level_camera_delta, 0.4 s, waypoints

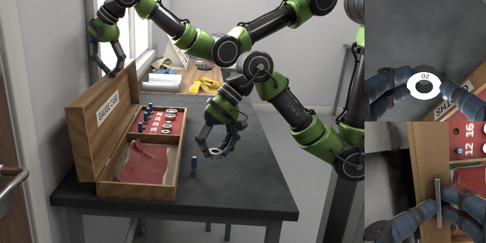R -223 217 954, 0 100 0, 100 0 -6, 2, tips 0 5 141, 12 25 146, -12 25 146. L 97 373 751, -6 99 12, -89 0 -45, 29, tips 0 24 145, 12 -22 146, -12 -23 147. Base. Camera 464, 1 36 93, 100 -3 0

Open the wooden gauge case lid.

R500503500500500500540t500472503i500515501m500512501 L500500500500500500485t500485495i500513496m500512496 B500500500
